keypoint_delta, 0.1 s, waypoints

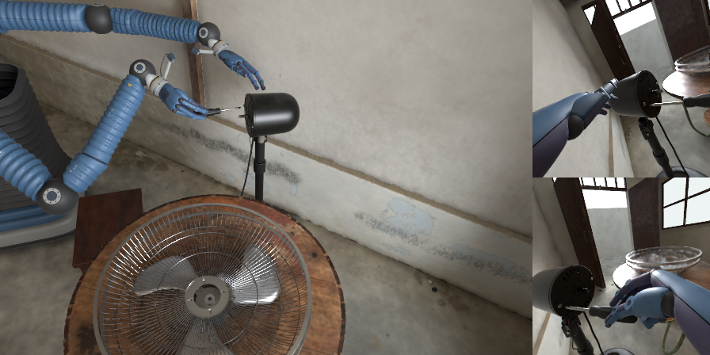R -179 783 1040, 81 57 11, 22 -14 -96, 17, tips 15 27 144, 24 56 142, 6 61 143, -9 36 58. L -71 789 1174, 17 85 -50, -83 40 38, 5, tips 62 -120 84, 26 -137 132, -5 -143 138, -21 -132 135. Camera 1616, 3 73 68, 100 -5 0

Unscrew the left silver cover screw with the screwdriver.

R505496487494499512487512538t501526497i498491497m500484492r500500500 L500500500496501502504497498t500499500i500499500m500500500r500499500
